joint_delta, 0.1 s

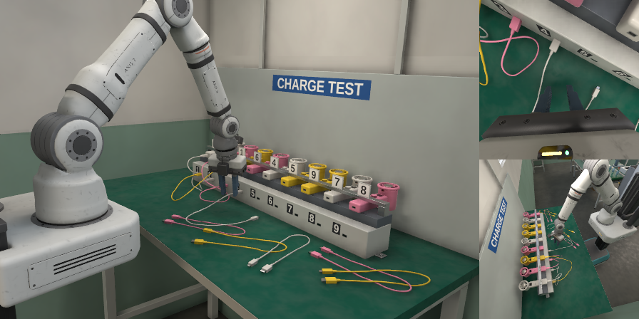R joints -2 37 115 12 17 -31, 582 30 71, 19 7 -98, 38 -93 1, 30. Torso joints 533. Base. Camera -308 -822 472, 72 66 -23, 68 -73 2

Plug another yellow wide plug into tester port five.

R536478554617500189500 B500500500
